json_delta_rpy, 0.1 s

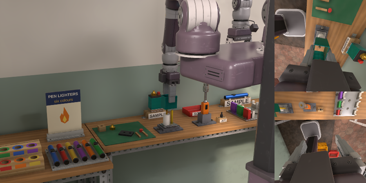R 294 -252 1126, 0 0 -100, 0 -100 0, 94. L 441 -5 947, 0 0 -100, 99 -17 0, 39. Base. Camera -730 900 1408, 81 -51 -28, -54 -84 0

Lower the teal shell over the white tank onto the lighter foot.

{"left": {"position": {"x": -0.7, "y": 0.5, "z": -3.1}, "grip": 0.36}}
